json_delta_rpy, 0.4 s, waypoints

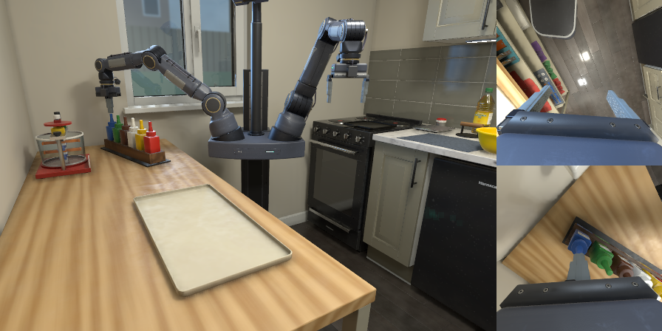R -57 -757 205, 0 0 -100, 12 99 0, 0. L 431 308 304, 0 0 -100, 0 100 0, 110. Base. Camera 1532 -40 395, -96 0 -29, 0 100 0

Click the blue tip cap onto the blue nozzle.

{"right": {"position": {"x": 0.5, "y": -0.1, "z": 6.5}, "rotation": {"roll": 0.2, "pitch": -0.1, "yaw": 0.0}}, "left": {"position": {"x": 0.0, "y": 0.0, "z": -0.1}, "rotation": {"roll": -0.1, "pitch": 0.0, "yaw": 0.0}}, "base": {"forward": -0.6, "left": -0.5, "turn_left": 0.0}}
